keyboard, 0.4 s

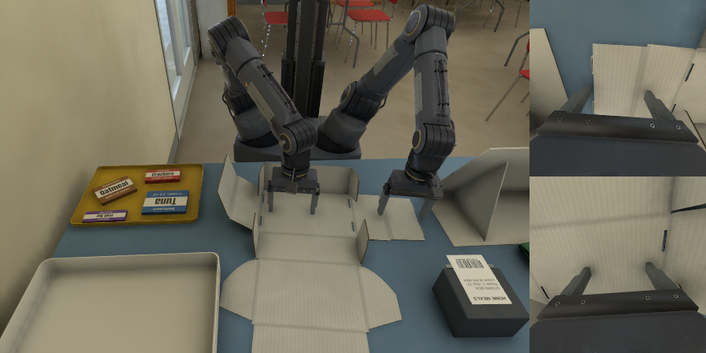R 80 650 663, 0 100 0, -100 0 7, 101. L 368 642 644, -5 100 0, -100 -5 7, 99. Base. Camera 665, 1 63 77, 100 -1 0

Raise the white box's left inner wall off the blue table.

R> x1 L> a6 f9 w1
